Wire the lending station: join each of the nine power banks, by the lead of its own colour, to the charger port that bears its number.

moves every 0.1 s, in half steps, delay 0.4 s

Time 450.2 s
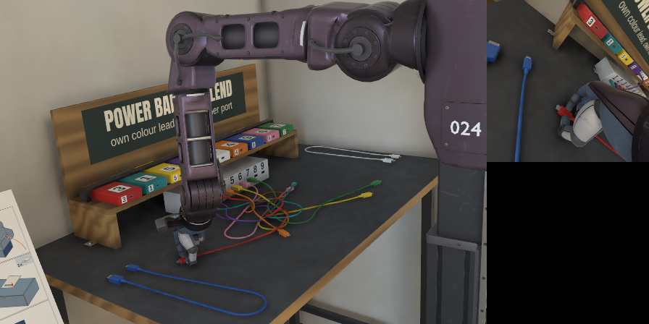C517 R463626488500600500458500591001t514529590i517549592m505537556r492533551l482533546e482517474

R507468505500518500500
R510462511500526500500
R510458515500532500500
R511456517500536498500m500501499r500501499l500501499
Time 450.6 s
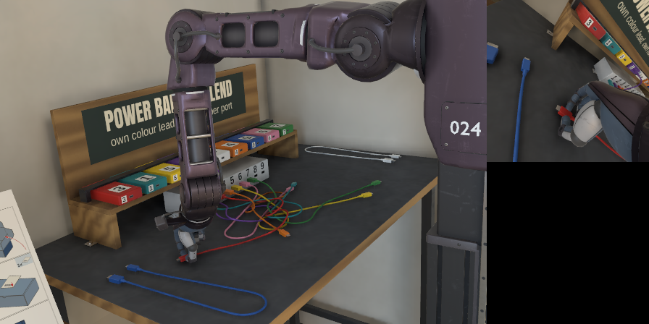C517 R463624488500600500461500592001t514529590i517549592m505537554r492534549l482533544e482514474

R511456517500536498500
R511460517500536500500
R511466517502536500500
R507472517502536500500r499501499
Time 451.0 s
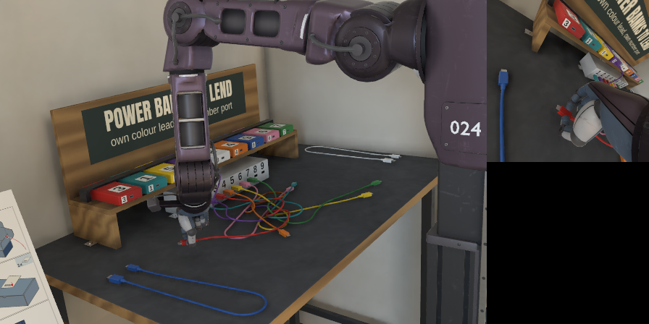C517 R465615491500600500482500598001t514529590i517549592m505537553r492534548l482534544e482506473

R505478517500536500500
R505480517500536500500
R507480517500538500500
R507480517500538500500
